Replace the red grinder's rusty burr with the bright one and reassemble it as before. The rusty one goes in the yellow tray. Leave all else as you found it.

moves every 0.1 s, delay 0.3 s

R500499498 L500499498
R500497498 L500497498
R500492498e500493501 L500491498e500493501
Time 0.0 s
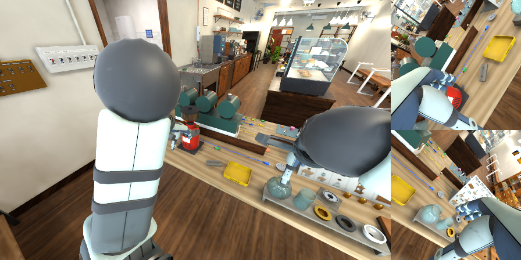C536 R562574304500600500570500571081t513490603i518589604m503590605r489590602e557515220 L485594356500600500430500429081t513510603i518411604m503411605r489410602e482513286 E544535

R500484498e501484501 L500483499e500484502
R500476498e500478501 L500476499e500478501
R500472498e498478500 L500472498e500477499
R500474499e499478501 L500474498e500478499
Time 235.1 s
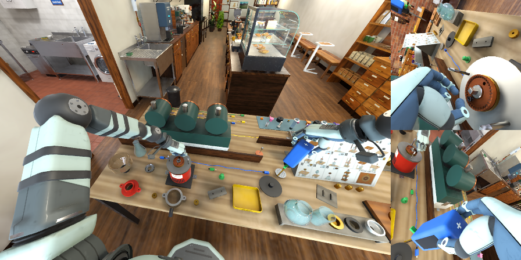C546 R591592315500600501443500582035t513515604i520564605m506564605r492532549e608530225 L479648347503598521401500515003t514471590i515449591m506463563r491467556e426547305 E510545

L499504499
L499504498
hold
hold
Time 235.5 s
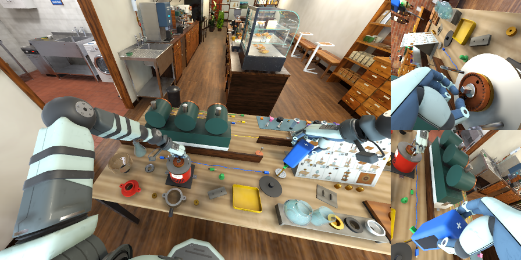C546 R591592315500600500443500582035t513516604i520564605m506564605r492532549e608530225 L479651347503598521401500515003t514471590i515449591m506463563r491467556e427549307 E510545

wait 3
L499499499t500496500i500503500
Lt500495501i500504501
Lt500498500i500504500
Lt500501500i501505500
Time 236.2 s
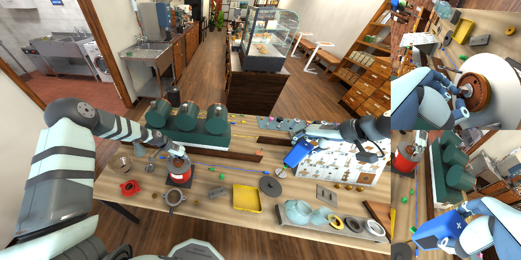C546 R591592315500600500443500582035t513515604i520564605m506564605r492532549e608530225 L479652346503598521401500514003t514471590i515449591m506463563r491467556e427550307 E510545

Lt500498498i500503498
Lt501496498i501504498m500500498r500499499
Lt501494498r500499498
Li501504498m500500497
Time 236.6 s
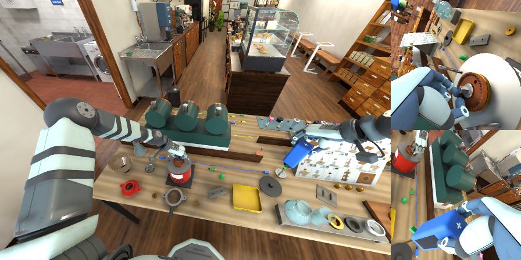C546 R591592315500600501443500582035t513516604i520564605m506564605r492532549e608530226 L479652347503598521401500515000t515470591i516453592m506463563r491467556e427550307 E510545

Lt501493497r500500498
Li501506497m500500498r500500498
Lt501492496m500500498r500500498
hold
Lt501491496i501507496m500500498r500500498
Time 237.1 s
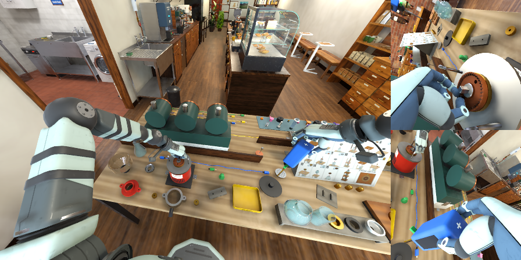C546 R591592315500600500443500582035t513516604i520564605m506564605r492532549e608530225 L479652347503598521401500514000t515470591i516453592m506463559r491466553e427550307 E510545

Lt501490495i501508495
hold
Lt502489494i502509494m500500499r500499499
hold
Lt502488494i502510494m500500499
Lt502487493i503511493m500500499r500500499
hold
L500500499500496499500t502486492i502512492m500499499
L500500499500489499500
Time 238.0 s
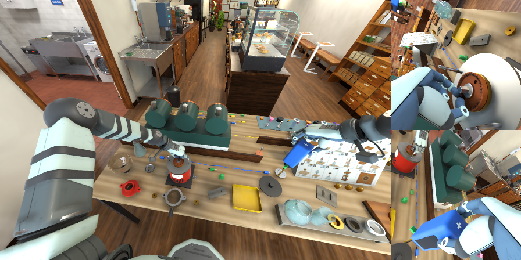C546 R591592315500600501443500582035t513515604i520564605m506564605r492532549e608530225 L479652347503598521401500514000t515470591i516453592m506463556r491465550e427550307 E510545

L500500499500483500500t502485491i503513491m500499498r500499499
L500500499500480500500
L500500500500480500500t503484490i503514490r500499499e495499498
L499500500500480500500
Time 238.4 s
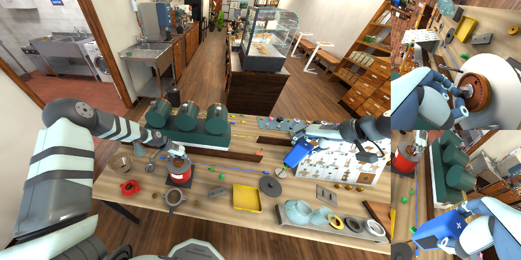C546 R591592315500600501443500582035t513516604i520564605m506564605r492532549e608530226 L479652347502598521400500508000t514470591i516453592m506463555r491465549e426550307 E510545

L499500500501481500500
L499500500501481500500
L499500500500485500500
L499499499500492500500
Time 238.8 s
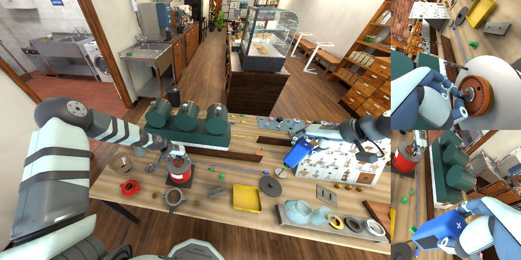C546 R591592315500600501443500582035t513515604i520564605m506564605r492532549e608530226 L479652347496598520402500480000t513470591i516453592m506462554r491464548e424549306 E510545

hold
Lt505485491i503512492m500500499r500500499
Lt504489494i501508495
Lt504492496i501506497
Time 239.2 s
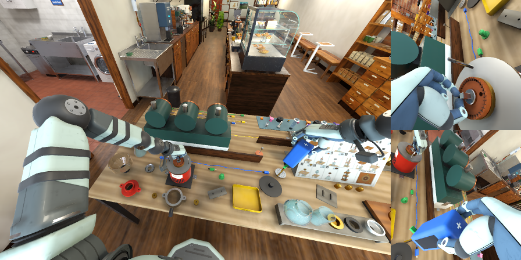C546 R591593315500600500443500583035t513515604i520564605m506564605r492532549e608530226 L479652347492598519408500460000t513470591i516453592m506462553r491464548e425548305 E510545

Lt504490495i502508496
Lt504492496i501506497
hold
L500500498
Lt503494497i501504498
Lt503495497i501503498
hold
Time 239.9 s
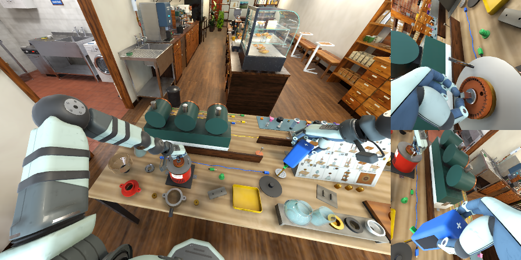C546 R591592315500600500443500582035t513515604i520564605m506564605r492532549e608530225 L479652347492598519408500460000t514470591i515453592m506462553r491464547e425547305 E510545

L500499498i500503499m500500501r500500501
L500497498t502496498
Lm500501502r500501501
L500497498i500502499r500501501
Lt501497498m500501502r500501502
Lt499499500i500502499
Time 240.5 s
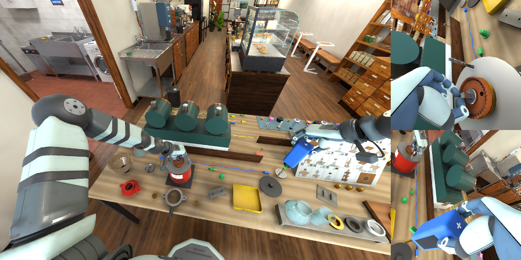C546 R591592315500600500443500582035t513516604i520564605m506564605r492532549e608530225 L479651347492598519408500460000t515470591i515453592m506462553r491464548e425547305 E510545

Lm499500502r500500502
Lr500500501
Lr500500501
Lm500500501
hold
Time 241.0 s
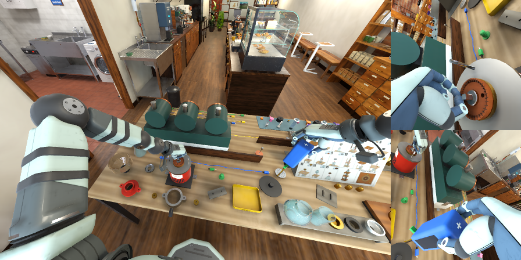C546 R591592315500600501443500582035t513515604i520564605m506564605r492532549e608530225 L479651347492598519408500460000t515467589i516456591m505463556r491465550e425547305 E510545

Lt500501500i500499500m500500502r500501502
L499499499t500504501i500495501m500500504r500501504
Lt500505501i499494501m500500504r500501504
Lm500500504
Li499497500m500500502
Lr500500501
hold
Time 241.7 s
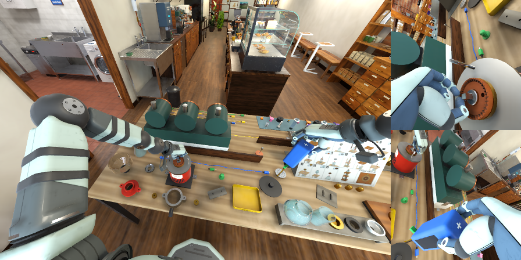C546 R591592315500600500443500582035t513516604i520564605m506564605r492532549e608530225 L479651347492598519408500460000t515470590i515451592m505464561r491466554e425547305 E510545

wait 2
L499498499
L499494499
L499490498500501500500
L499488498500504500500
L499489499500508500500
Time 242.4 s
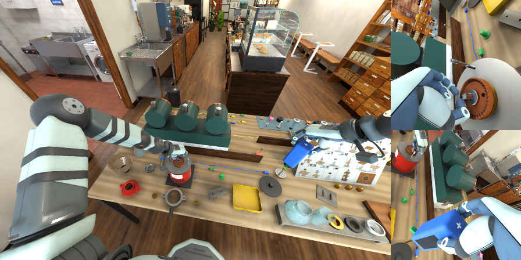C546 R591592315500600500443500582035t513515604i520564605m506564605r492532549e608530225 L479650347492598519408500460003t515472591i515449592m505464562r491466556e425547305 E510545

L499492500500512500500
L499495500500516500500
L499498499500518499500
L499498499500518499500
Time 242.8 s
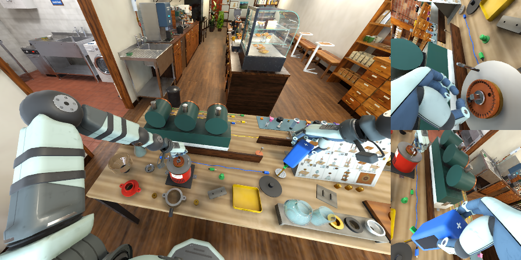C546 R591592315500600501443500582035t513515604i520564605m506564605r492532549e608530226 L479646347493598520405500468003t515472591i515449592m505464562r491466556e424544303 E510545

L499498498500517500500
L499498498500517500500
L499499499500515500500
L499499499500512500500
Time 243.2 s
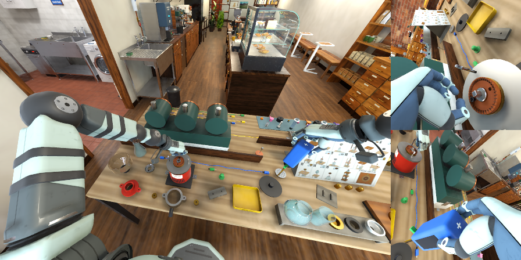C546 R591592315500600500443500583035t513516604i520564605m506564605r492532549e608530225 L479645347499598521400500492003t515472591i515449592m505464562r491466556e423544303 E510545

L499499499500508500500
L499499499500504500500
L499499499500502500500
hold
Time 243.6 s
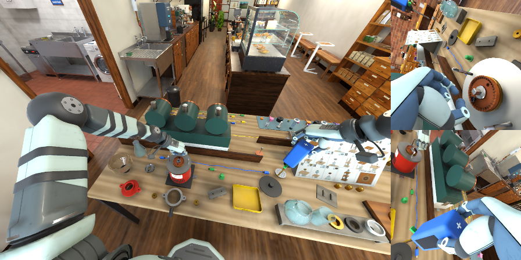C546 R591592315500600500443500582035t513515604i520564605m506564605r492532549e608530225 L479645347503598521401500512003t515472591i515449592m505464562r491466556e425545304 E510545

hold
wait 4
L499504499
L499508499
L499511499
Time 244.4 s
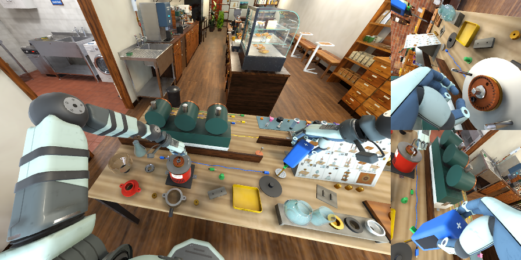C546 R591592315500600501443500582035t513516604i520564605m506564605r492532549e608530225 L479645347503598521401500515003t515472591i515449592m505464562r491466556e425546305 E510545

L499511499
L499509498
L499506498
L499504499
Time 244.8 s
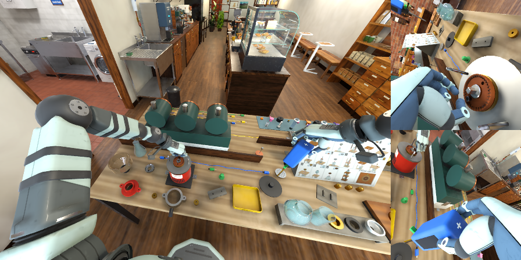C546 R591592315500600500443500582035t513515604i520564605m506564605r492532549e608530225 L479649347503598521401500515003t515472591i515449592m505464562r491466556e425548306 E510545

L499503499
L499502499
hold
hold
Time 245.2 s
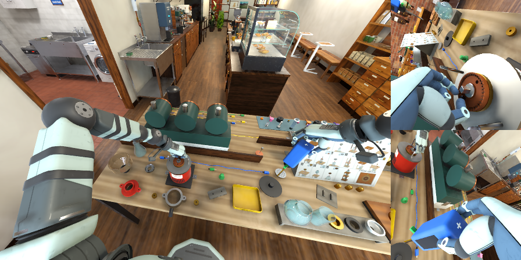C546 R591592315500600500443500582035t513515604i520564605m506564605r492532549e608530225 L479651347503598521401500515003t515472591i515449592m505464562r491466556e426550307 E510545

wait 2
Lt500496500i501504500
Lt500495500i501505500
L500500498t500495500i501505500
Lt500501500i501505500
Lt500498498i500503498
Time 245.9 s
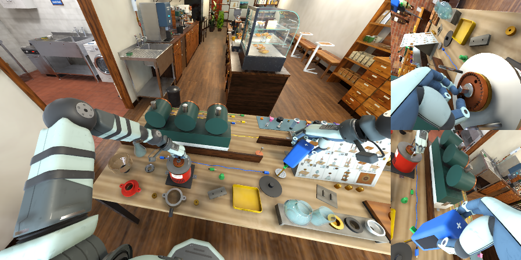C546 R591592315500600500443500582035t513516604i520564605m506564605r492532549e608530225 L479652347503598521401500515002t515471591i515450592m505464562r491466556e426551307 E510545

Lt500496497i500504497m500500499r500500499
L499500499t501494497m500500498r500500498
Lt501493497i501504498
Lm500500498r500500498
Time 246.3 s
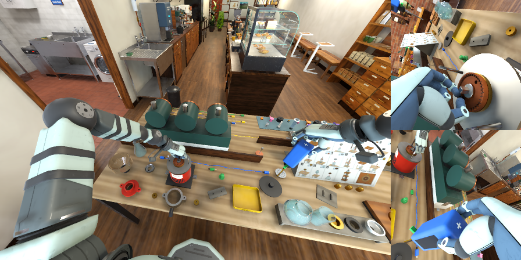C546 R591592315500600501443500582035t513515604i520564605m506564605r492532549e608530226 L479652347503598521401500515000t514471591i516454592m505464562r491466556e426551307 E510545

Lt501492497i501506497m500500498r500500498
hold
Lt501491496i501507496m500500498r500499498
hold
Lt502490495i502508495
hold
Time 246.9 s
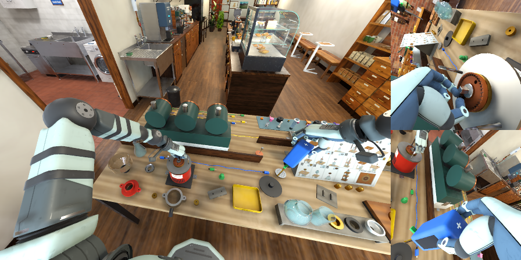C546 R591592315500600501443500582035t513515604i520564605m506564605r492532549e608530226 L479652347503598521401500515000t514470591i515453592m505463558r491466552e426550307 E510545

Lt502489494i502510494m500500499r500500499
hold
Lt502488493m500499498r500500499
Lt502487493i502511493r500500499
hold
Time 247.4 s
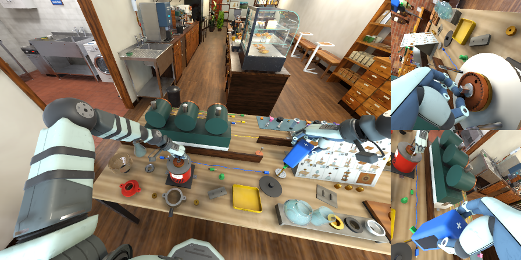C546 R591592315500600500443500582035t513515604i520564605m506564605r492532549e608530225 L479652347503598521401500515000t515470591i517454592m505463557r491465551e426550307 E510545

L500500499500496500500t502486492i502512492m500500499r500499499
L499500498500488500500
L499500498500482500500t502484491i501513491m500500499r500499499
L499500499500481500500
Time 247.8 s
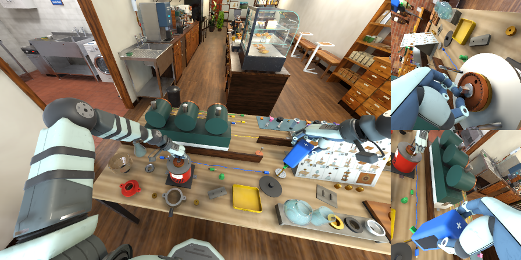C546 R591592315500600500443500582035t513515604i520564605m506564605r492532549e608530225 L479652347503598521401500515000t515470591i517454592m505463555r491465550e426550307 E510545

L499500499500481500500t504483490i502514491m500500499r500500499e495499498
L499500499501480500500t505483489i503515490m500500499r500500499
L499500500501480500500t505484490i502514491m500500499r500500499
L499500500500481500500
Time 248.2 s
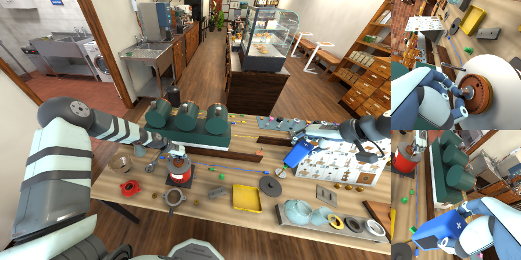C546 R591592315500600500443500582035t513516604i520564605m506564605r492532549e608530226 L479652347499598521400500494000t513470591i516454592m505463554r491464549e425549306 E510545

L499500499500485500500t505482489i503515490
hold
L499500498500498500500
hold
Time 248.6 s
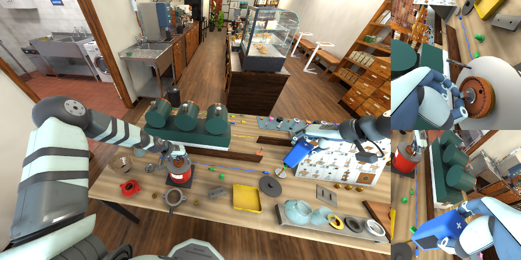C546 R591593315500600501443500582035t513515604i520564605m506564605r492532549e608530226 L479652347493598520406500466000t513470591i516454592m505463553r491464547e424548305 E510545

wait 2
Lt506486491i502511493m500500499r500500499
Lt505489493i501509495
Lt505491495i501507497
Lt505492496i501505498
L499498498t505494497i501504498
L499497498t504495497m500500501r500500501
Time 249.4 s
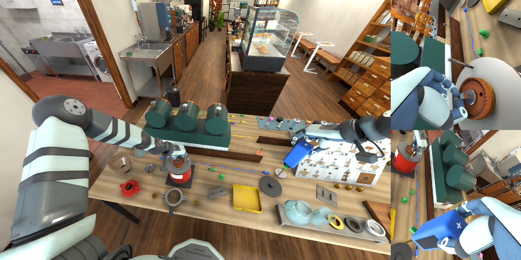C546 R591593315500600500443500582035t513516604i520564605m506564605r492532549e608530225 L479652347492598519408500460000t513470591i515454592m505463552r491464547e425548305 E510545

L500497499i501504498
Lt501496498m500500502r500500502
Li500503498m500500502r500501502
Lt500497498m500500502r500501502
Lt499498499i500503498m500500502
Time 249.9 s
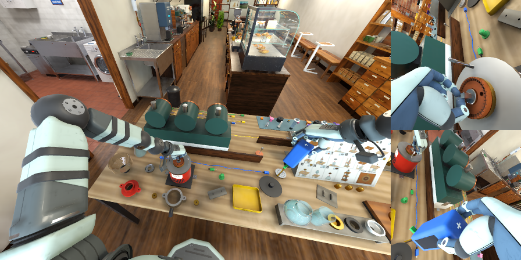C546 R591593315500600500443500582035t513515604i520564605m506564605r492532549e608530225 L479651346491598519408500460000t516470591i516453593m505463553r491464547e424547305 E510545

Lr500500501
Lm500500502r500500501
Li500501500r500500501
hold
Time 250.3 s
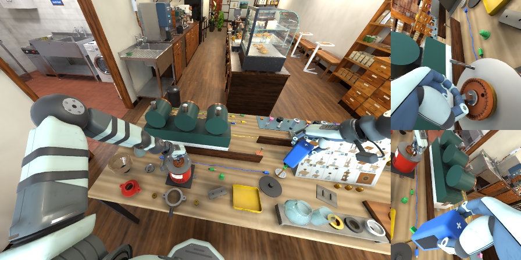C546 R591593315500600501443500583035t513515604i520564605m506564605r492532549e608530226 L479651347492598519408500460000t516467589i516456591m505463556r491465549e424547305 E510545

Lr500500501
Li500500499m500500501r500501501
L499499499t500503500i500497500m500501503r500501503
Lt499505501i499494501m500501503r500501504
Li499494501m500501503r500500504
L499499499m500500502
Lm500500502
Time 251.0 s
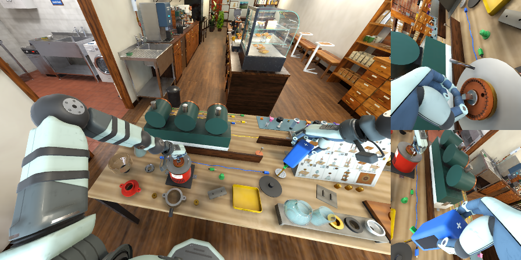C546 R591593315500600500443500582035t513515604i520564605m506564605r492532549e608530225 L479651347492598519408500460000t515467590i516455591m505463558r491466552e425547305 E510545

Lt500501500
hold
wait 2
L499496499
L499492499
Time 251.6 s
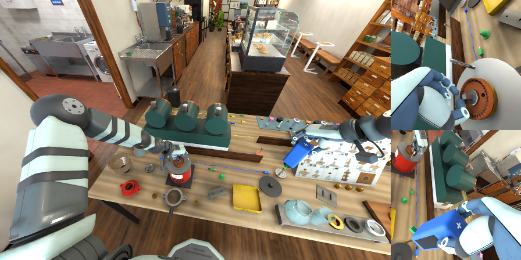C546 R591593315500600500443500582035t513516604i520564605m506564605r492532549e608530225 L479651347492598519408500460003t514472590i515449592m506464562r491466556e425547305 E510545

L499488499500502500500
L499487499500506500500
L499490499500510500500
L499494499500514499500
L499498499500517500500
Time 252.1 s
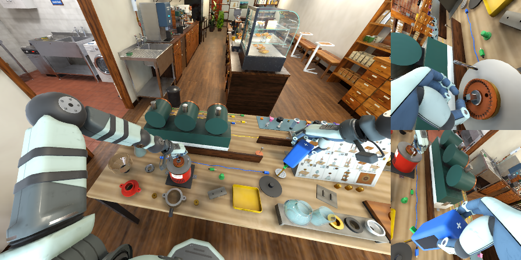C546 R591593315500600500443500582035t513515604i520564605m506564605r492532549e608530225 L479648347492598519408500461003t514472590i515449592m506464562r491466556e424545304 E510545

L499499499500518500500
L500498499500518500500
L499498499500518499500
L499498499500516500500
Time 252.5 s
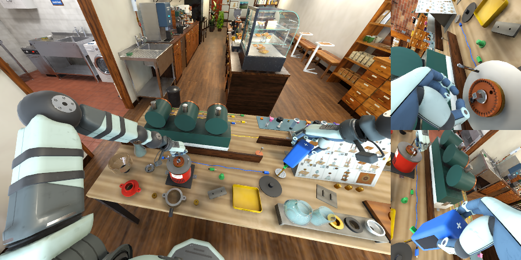C546 R591593315500600501443500582035t513515604i520564605m506564605r492532549e608530226 L479646347496598520402500479003t514472590i515449592m506464562r491466556e423544303 E510545

L499499498500513500500
L499499498500510500500
L499499499500506500500
L499499499500503500500
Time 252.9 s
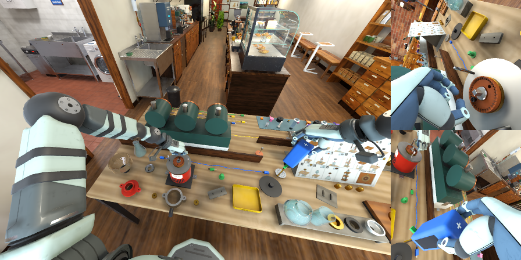C546 R591593315500600500443500582035t513515604i520564605m506564605r492532549e608530225 L479645347501598521400500504003t514472590i515449592m506464562r491466556e424545304 E510545

hold
hold
hold
hold
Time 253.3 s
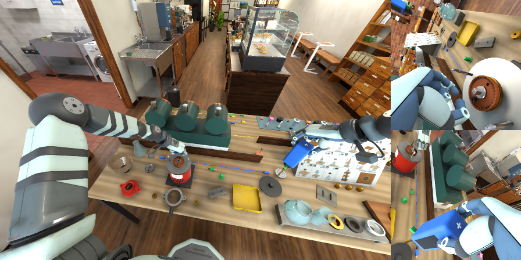C546 R591593315500600500443500582035t513516604i520564605m506564605r492532549e608530225 L479645347503598521401500514003t514472590i515449592m506464562r491466556e425546305 E510545

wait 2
L499504499
L499508499
L499511499
L499511499
L499509499
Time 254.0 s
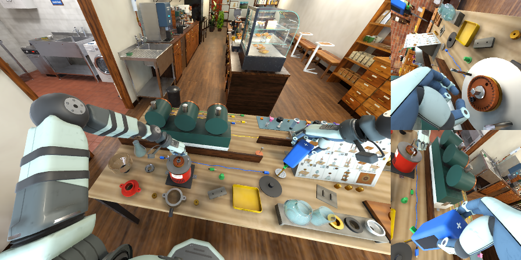C546 R591593315500600501443500582035t513515604i520564605m506564605r492532549e608530225 L479646347503598521401500514003t514472590i515449592m506464562r491466556e425546305 E510545

L499506499
L499504498
L499503498
L499502499
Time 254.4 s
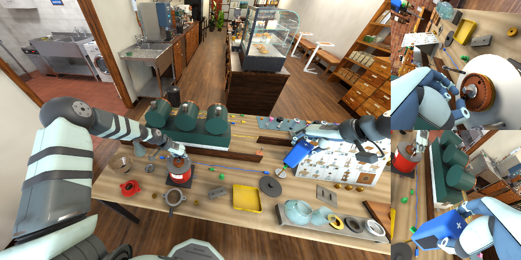C546 R591593315500600500443500583035t513516604i520564605m506564605r492532549e608530225 L479651347503598520401500514003t514472590i515449592m506464562r491466556e426549306 E510545

L499501499
hold
hold
hold
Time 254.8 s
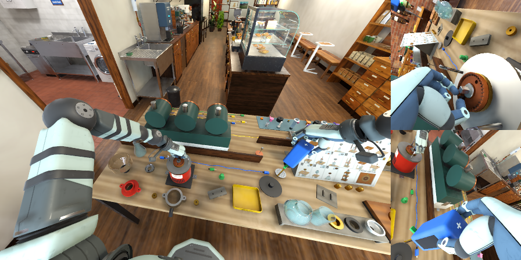C546 R591593315500600500443500582035t513515604i520564605m506564605r492532549e608530225 L479652347503598521401500514003t514472590i515449592m506464562r491466556e426551307 E510545

Lt500496500i500504500
Lt500495500i501505500
Li501505500
Lt500501500i501505500
Lt500498498i500503498
Lt501496497i501504497m500499499r500500498
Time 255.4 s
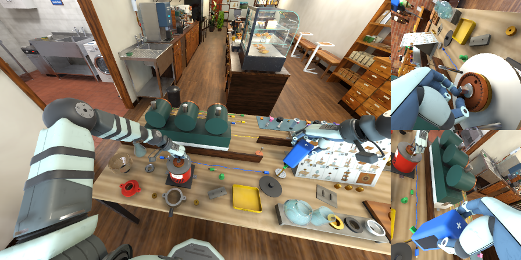C546 R591593315500600501443500582035t513515604i520564605m506564605r492532549e608530225 L479652347503598521401500514000t514470591i515453592m506464562r491466556e426551307 E510545

Lt501494497i501504497m500500498
Lr500500498
Lt501493497i501505497m500500498r500500498
Lt501492497i501506497m500500498r500500498
Lm500500498
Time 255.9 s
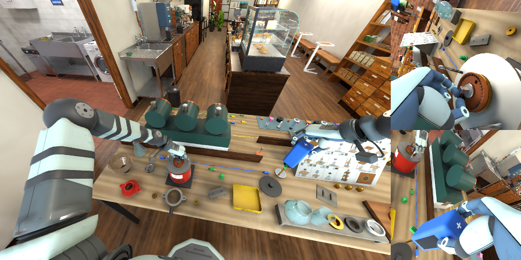C546 R591593315500600500443500583035t513515604i520564605m506564605r492532549e608530225 L479652347503598521401500514000t515471590i516454592m506464561r491466554e426551307 E510545

Lt501491496i501507496m500500498r500500498
hold
Lt501490495i500509495r500499499
hold
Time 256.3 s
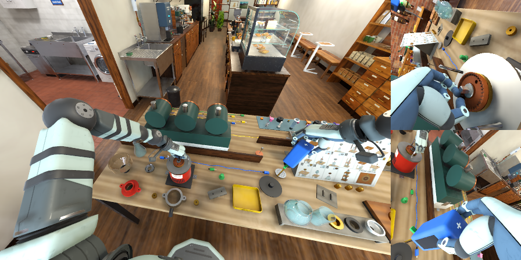C546 R591593315500600500443500582035t513515604i520564605m506564605r492532549e608530225 L479652347503598521401500514000t515470591i517454592m506464558r491466552e426551307 E510545

Lt502489494i501510494m500499499r500499499
hold
Lt502487493i502511493m500500498r500500499
hold
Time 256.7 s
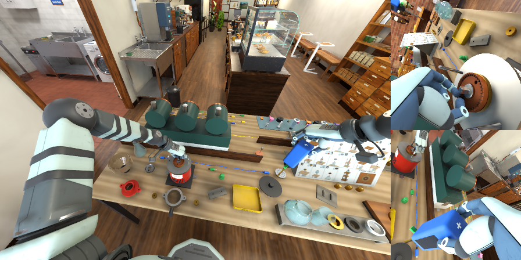C546 R591593315500600501443500582035t513515604i520564605m506564605r492532549e608530225 L479652347503598520401500514000t514470591i515454592m506464557r491465551e426551307 E510545

Lt502486492i502512492r500500499
L499500499500496500500
L499500499500489500500t502485491i501513491m500499499
L499500499500483500500
L499500499501480500500t503484490i502514490m500499499r500499499
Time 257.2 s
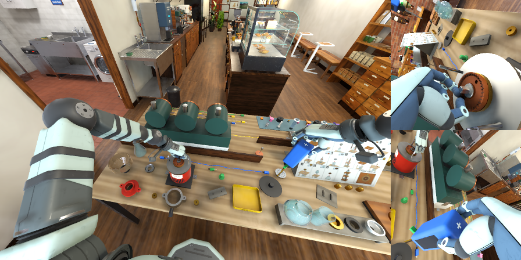C546 R591593315500600500443500582035t513515604i520564605m506564605r492532549e608530225 L479652347503598521401500514000t514470591i517454592m506463555r491465549e426551307 E510545

L499500499501480500500e494500498
L499500500500481500500t505483489i503515489m500500499r500499499
L499500500500481500500t505484490i503514491r500500499
L499500500500480500500m500500499
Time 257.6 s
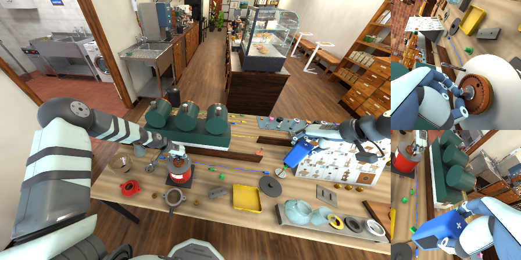C546 R591593315500600501443500582035t513516604i520564605m506564605r492532549e608530226 L479652347498598521400500493000t513470591i516454592m506462554r491464549e425549306 E510545

L499500499500485500500t505483489i504515490
L499500498500492499500
Li503515490
hold
